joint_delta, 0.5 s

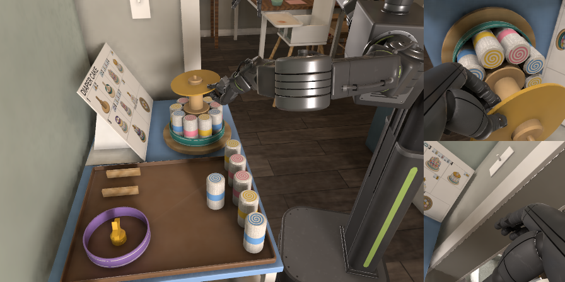R joints 137 71 -110 130 -108 72 -118, 476 -251 1175, 26 0 -97, 97 0 26, 81, tips 13 -10 103, 18 89 104, 3 89 105, -11 90 102, -24 88 86. L joints 105 49 -119 126 35 -39 -104, 538 83 1011, 84 -54 -4, 6 2 100, 0, tips 12 -33 104, 17 -45 105, 3 -44 104, -9 -36 47, -18 -35 43. Torso joints 715. Base. Camera 331 941 1447, 19 -79 -59, -97 -23 0

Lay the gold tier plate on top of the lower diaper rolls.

L502464474476544489476503t500502500i497497500m500498500r500500500l500500500 B500500500
